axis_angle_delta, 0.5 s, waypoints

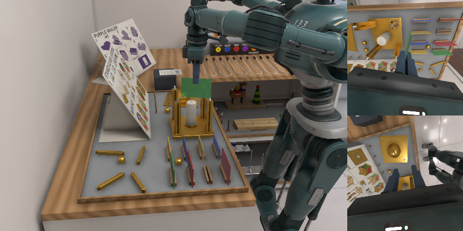R 382 -326 284, 0 0 -100, -100 1 0, 32. L 443 37 256, 0 0 -100, 26 97 0, 3. Base. Camera 613 1070 665, -8 -88 -46, -100 9 -1

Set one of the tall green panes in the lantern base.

right position: 0.0 0.0 0.0; rotation: 0.93 -0.27 -0.25 0.1
left position: 0.1 -3.9 -2.2; rotation: 0.00 0.00 1.00 14.3; gripper: 0.0
base: 0.0 0.0 0.0
